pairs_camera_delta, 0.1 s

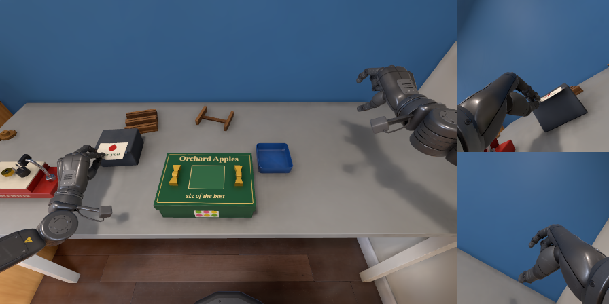R 359 -172 567, -8 -17 98, -6 -98 -18, 46, tips 15 -7 124, 21 68 125, 5 41 64, -10 38 59, -22 37 54. L -391 14 637, -5 -32 95, 3 95 32, 0, tips 15 -41 124, 24 -50 126, 6 -52 124, -10 -40 63, -21 -39 57. Base. Head 0 46. Camera 572, 0 -66 -75

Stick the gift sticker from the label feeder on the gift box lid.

R: position x=+0 y=+0 z=+0 grip=+1 thumb thumb_x=+0 thumb_y=+0 thumb_z=+0 index index_x=+0 index_y=-1 index_z=+0 middle middle_x=+0 middle_y=+0 middle_z=+0 ring ring_x=+0 ring_y=+0 ring_z=+0 little little_x=+0 little_y=+0 little_z=+0 | L: position x=-1 y=+1 z=+0 thumb thumb_x=+3 thumb_y=-23 thumb_z=-11 index index_x=-4 index_y=+9 index_z=-5 middle middle_x=-1 middle_y=+8 middle_z=-4 ring ring_x=+0 ring_y=+0 ring_z=-2 little little_x=+1 little_y=-1 little_z=-2 | base forward=+0 left=+0 turn_left=+0.0 | head pan=-0.1 tilt=+0.0
